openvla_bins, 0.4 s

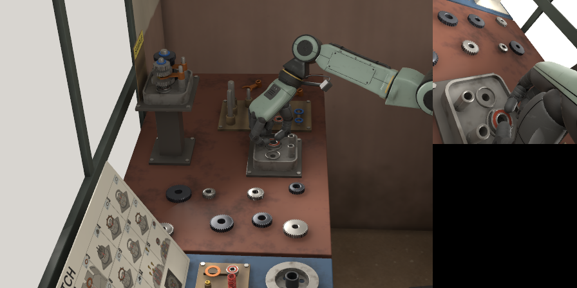R 143 -3 1887, 4 83 55, -87 30 -39, 7, tips 22 37 127, 24 74 128, 8 52 90, -13 48 80. Base. Camera 1079, -5 -83 -55

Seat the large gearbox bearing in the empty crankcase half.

129 138 135 128 128 128 9 128 131 127 128 126 127 128 128 125 128 128 125 128 128 128
